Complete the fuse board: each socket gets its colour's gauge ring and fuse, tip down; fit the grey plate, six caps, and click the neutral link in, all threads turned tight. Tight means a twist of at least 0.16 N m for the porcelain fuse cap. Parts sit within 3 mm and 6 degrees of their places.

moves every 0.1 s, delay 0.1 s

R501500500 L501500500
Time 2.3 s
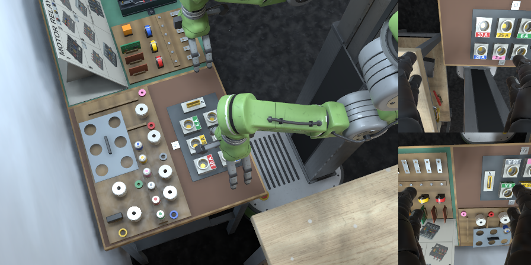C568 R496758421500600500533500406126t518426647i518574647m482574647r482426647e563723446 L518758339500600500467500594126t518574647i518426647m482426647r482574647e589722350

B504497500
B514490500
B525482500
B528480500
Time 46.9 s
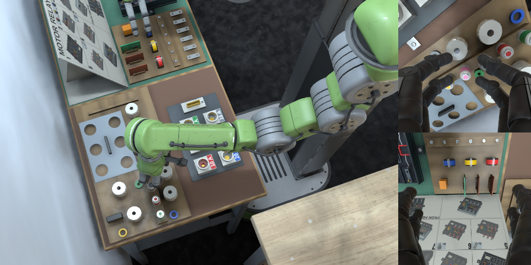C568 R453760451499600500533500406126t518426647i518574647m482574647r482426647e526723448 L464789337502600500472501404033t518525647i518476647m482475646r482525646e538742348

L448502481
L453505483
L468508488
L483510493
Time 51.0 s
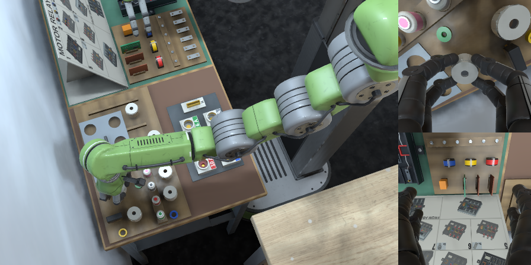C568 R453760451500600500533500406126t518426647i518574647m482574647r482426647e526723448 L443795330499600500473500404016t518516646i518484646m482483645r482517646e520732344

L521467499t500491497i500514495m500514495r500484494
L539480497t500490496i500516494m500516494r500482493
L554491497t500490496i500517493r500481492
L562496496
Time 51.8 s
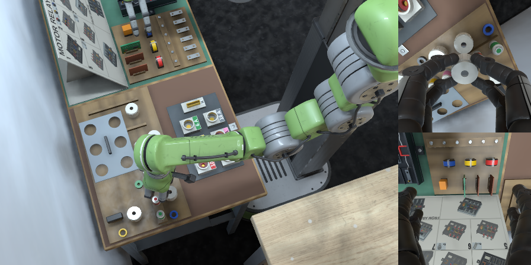C568 R453760451500600500533500406126t518426647i518574647m482574647r482426647e526723448 L481783327498600500473499404014t519515645i518484646m482483645r482517646e556744348

L557508496
L546516497
L528530499
L511540499t499493497i501514495m501513495r501485494
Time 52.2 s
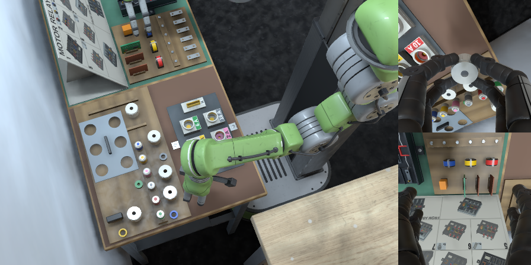C568 R453760451500600500533500406126t518426647i518574647m482574647r482426647e526723448 L502788326498600500473500404014t519515645i518484646m482483645r482517646e573748353

L502535500t499494498i501512496m501511496r501487495
L500524500t499493497i501514495m501513495r501485494
L501514500t499491497i501516494m501515494r501482493
L502507500t500490496i501517493m501516493r501481492
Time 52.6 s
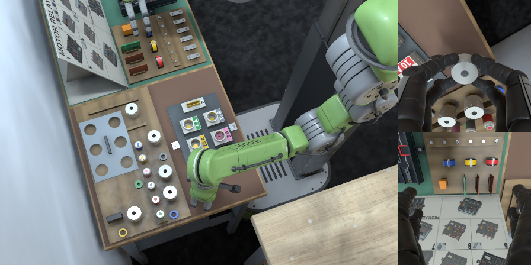C568 R453760451500600500533500406126t518426647i518574647m482574647r482426647e526723448 L503801325500600500473500404015t519515646i518484646m482483645r482517646e574751353

L502503501t500492497i501514495m501513495r501484494
L501503500t500494498i501510496m501510496r501488495
Li501511496m501510497r501487495
Li501511496m501510497r501487495
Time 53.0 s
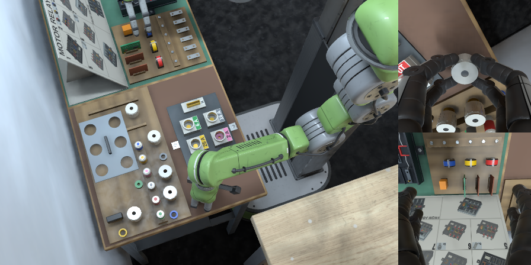C568 R453760451499600500533500406126t518426647i518574647m482574647r482426647e526723448 L503803326500600500473500404015t519515646i518484646m482483645r482517646e575751354

Lt499493497i501514494m501513495r501485494
Lt499492496i501516493m501515494r501483493
L501500500t499490496i501517493m501517493r501482492
Li501517493m501517493r501482492
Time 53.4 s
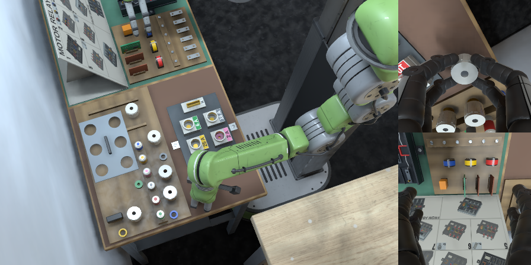C568 R453760451500600500533500406126t518426647i518574647m482574647r482426647e526723448 L503803326500600500473500404014t519515645i518485646m482483645r482517645e575751354

Li501516494m501516494r501482493
Li501517494m501516494r501482493
Li501517494m501516494r501482493
Li501517493m501516494r501482493
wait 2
Lt499492497i501516493m501516494r501483493
Lt500496498i501508497m501508497r501492497
Lt500501500i500500501m500500501r500500501
Li500499500m500499500r500501500
Lt500501500i500499500m500499500r500501500
Lt500502499i500498499m500498499r500502499
Lt500503500i500497500m500497500r500503500
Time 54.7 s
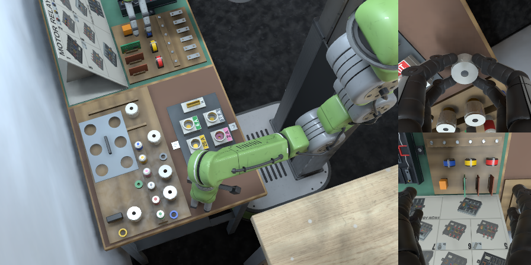C568 R453760451500600500533500406126t518426647i518574647m482574647r482426647e526723448 L503803326500600500473500404018t519517645i518482646m482481646r482519646e575751354

Lt499507500i500493500m500494500r500505500
Lt499507502m500494501r500505501
Lt500505501m500497501r500503501
hold
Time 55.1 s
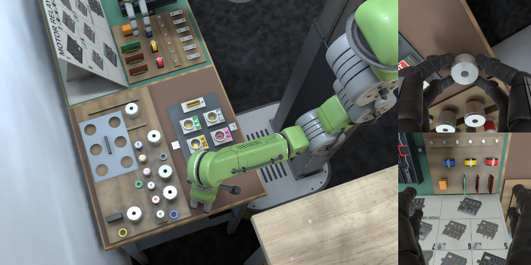C568 R453760451500600500533500406126t518426647i518574647m482574647r482426647e526723448 L503803326500600500473500404031t518524646i518476646m482475646r482524646e575751354

hold
L501492500t500498500i500502500m500502500r500498500
L500484500t500496499i500505499m500505499r500494499
L498474500500498500500t500499500i500501500m500501500r500499500
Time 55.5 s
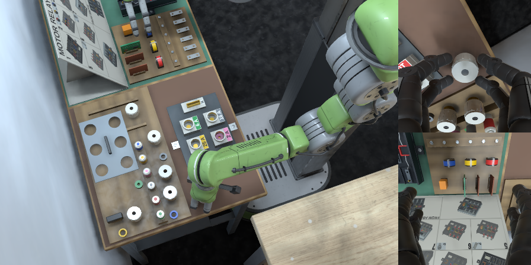C568 R453760451500600500533500406126t518426647i518574647m482574647r482426647e526723448 L503800326499600500473500404030t519523646i518477646m482477646r482523646e574751353

L493469502500495500500t500497499i500505499m500505499r500494498
L476474504500489500500t500501501i500499501m500499501r500502501
L457483506500483499500
L446491506500480499500r500503501
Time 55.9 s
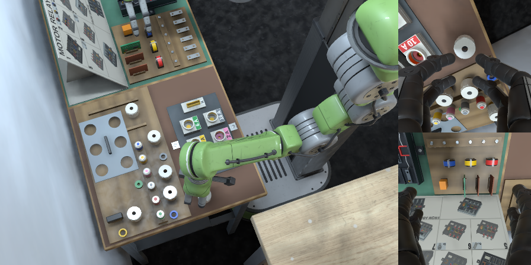C568 R453760451499600500533500406126t518426647i518574647m482574647r482426647e526723448 L493789327500600500489500401028t519523646i518478646m482478647r482522647e563748350

L442496507500479500500m500499500
L441499508501478501500
L442499508500478502500
L446502508500479502500
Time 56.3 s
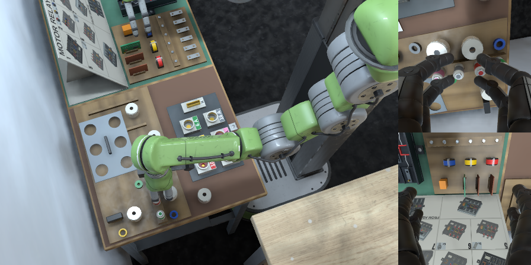C568 R453760451500600500533501406126t518426647i518574647m482574647r482426647e526723448 L468789330501600500520500402029t519523647i518478647m482477647r482523647e541744346

L451505507500481502500
L466508504500486501500
L482510502500492502500
L495507501
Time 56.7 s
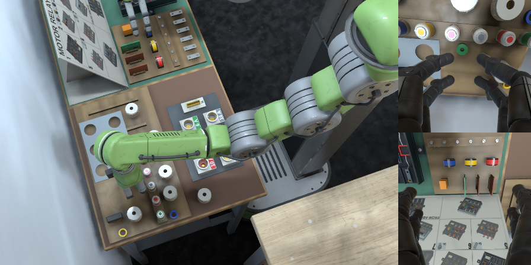C568 R453760451500600500533500406126t518426647i518574647m482574647r482426647e526723448 L452792333501600500540499409029t519523647i518478647m482477647r482523647e527739346

L500502500
L502500499500500501500
hold
L501501499
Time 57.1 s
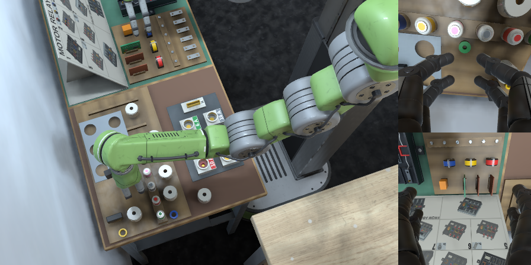C568 R453760451499600500533500406126t518426647i518574647m482574647r482426647e526723448 L452793333500600500541500409029t519523647i518478647m482477647r482523647e528739346

L501506500
L501513500
L501520500
L501523500
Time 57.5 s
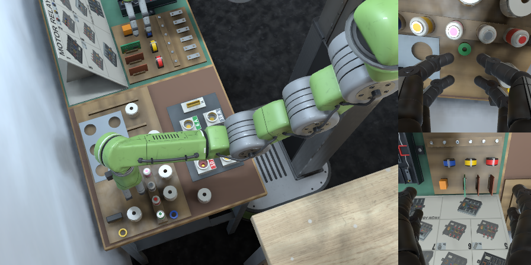C568 R453760451500600500533500406126t518426647i518574647m482574647r482426647e526723448 L452798333500600500541500409029t519523647i518478647m482477647r482523647e528740346

L502521500
L501516500
L501511500
L501507500
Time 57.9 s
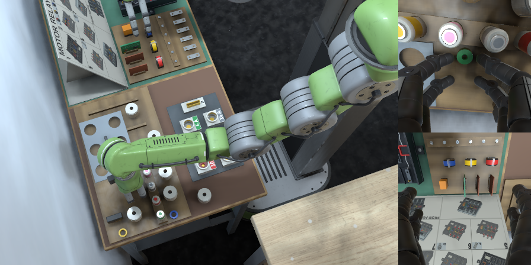C568 R453760451500600500533500406126t518426647i518574647m482574647r482426647e526723448 L452806333500600500541500409029t519523647i518478647m482477647r482523647e528741346

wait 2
Li500499500
hold
Lt500497500i500502500m500503500r500497500
Lt500495500i500504500m500505500r500495500
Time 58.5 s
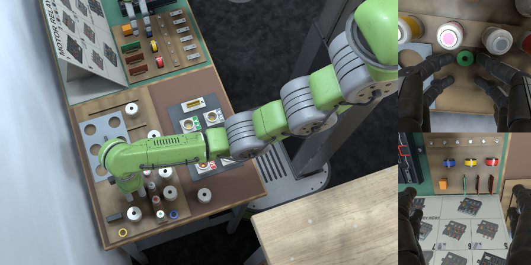C568 R453760451500600500533500406126t518426647i518574647m482574647r482426647e526723448 L452806333500600500541500409029t519523647i518478646m482477646r482523647e528741346

Lt500495500
Lt500494500i500504500m500505500r500495500
Lt500494500i500504500m500505500r500495500
Li500505500
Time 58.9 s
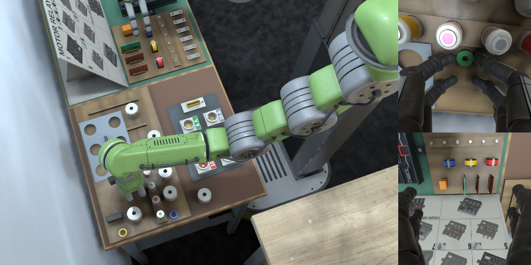C568 R453760451500600500533500406126t518426647i518574647m482574647r482426647e526723448 L452806333500600500541500409021t519518647i518481647m482483647r482517647e528741346

L501501500501500500500t500497499i500504499m500503499r500497499
Lt500494497i500509496m500506497r500493497
Lr500494497
Lt500492497i500510497m500506498r500494498
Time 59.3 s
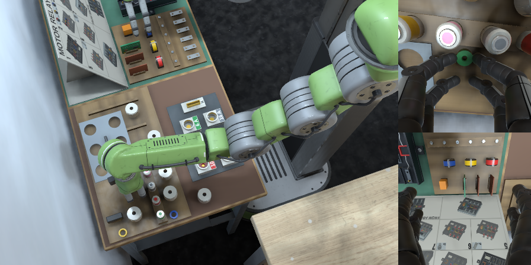C568 R453760451500600500533500406126t518426647i518574647m482574647r482426647e526723448 L452806333500600500541500409019t519517647i518483646m482488645r482511645e528740346

Li500509498
hold
hold
L502493500
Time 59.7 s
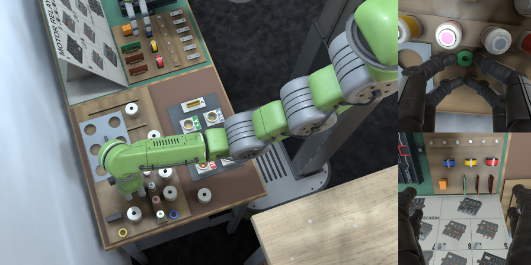C568 R453760451500600500533500406126t518426647i518574647m482574647r482426647e526723448 L452807333500600500541500409018t519517647i518483646m482492644r482508644e528740346

L502483500
L501469500
L503461503500499500500
L511465513500497500500
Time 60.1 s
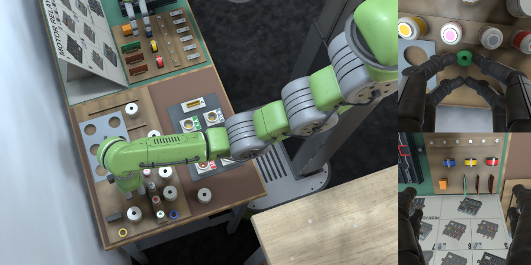C568 R453760451500600500533500406126t518426647i518574647m482574647r482426647e526723448 L452795333499600500541501409018t519516646i518482647m482492644r482508644e529740346

L522477526500495499500
L532488538500494499500
L537495546500493499500
L540499548500492499500
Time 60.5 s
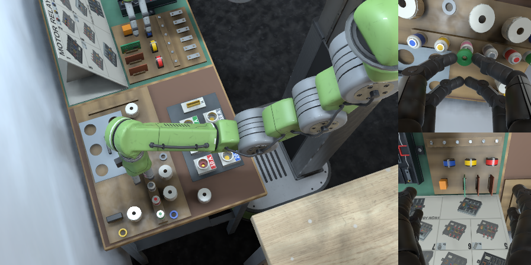C568 R453760451500600500533500406126t518426647i518574647m482574647r482426647e526723448 L462789345499600500548500412018t519516646i518482647m482492644r482508644e540745352

L540500548500492499500
L540501549501492499500
L539503548501493499500
L535508541501494499500
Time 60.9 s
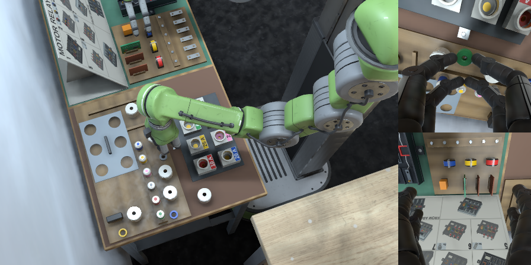C568 R453760451500600500533500406126t518426647i518574647m482574647r482426647e526723448 L479789365499600500558500418018t519516646i518482647m482492644r482508644e554750357

L528514533501494499500
L517517520t500494499i500511496
L507517507
L501511501
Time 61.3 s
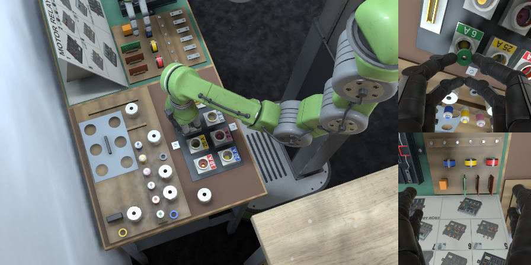C568 R453760451500600500533500406126t518426647i518574647m482574647r482426647e526723448 L488795377500600500563500422018t519516647i518482647m482492644r482508644e560753358

hold
hold
hold
L502501500500499500500
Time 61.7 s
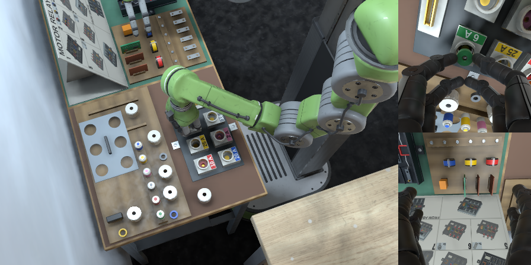C568 R453760451500600500533500406126t518426647i518574647m482574647r482426647e526723448 L488797377500600500563500422018t519517647i518483647m482492644r482508644e560753358

L502504500
L502504500
L501503499
hold
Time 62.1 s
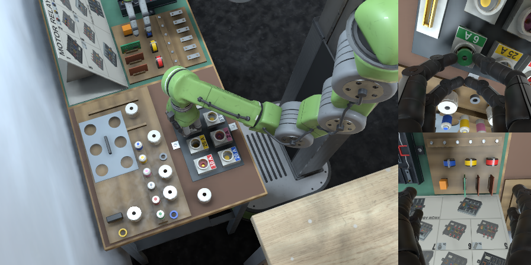C568 R453760451500600500533500406126t518426647i518574647m482574647r482426647e526723448 L488798377500600500564500423018t519517647i518483647m482492644r482508644e561753358

hold
hold
Lt500496499i500505499
Lt500499500i500501500
Lt500501500i500499500m500499500r500501500
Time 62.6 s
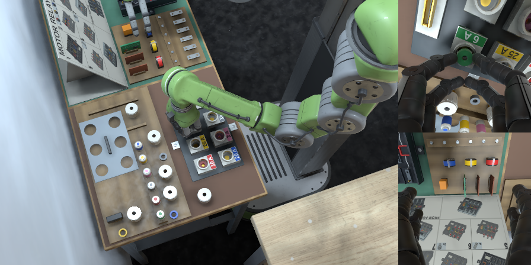C568 R453760451500600500533500406126t518426647i518574647m482574647r482426647e526723448 L488799377500600500564500423020t519518648i518482647m482492644r482508644e561753358

Lt500502500i500499500m500498500r500502500
Lt500502499i500498499m500497500r500503500
Lt500503499i500497499m500496500r500504500
Lt500506500i500493500m500490502r500511502
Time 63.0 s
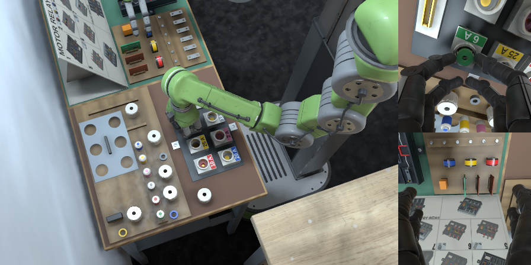C568 R453760451500600500533500406126t518426647i518574647m482574647r482426647e526723448 L488799377500600500564500423024t519520647i518480646m482490644r482510644e561753358

Lt500504500i500496500m500489502r500511502
Li500498500m500490502r500510502
hold
Lm500496501r500503501
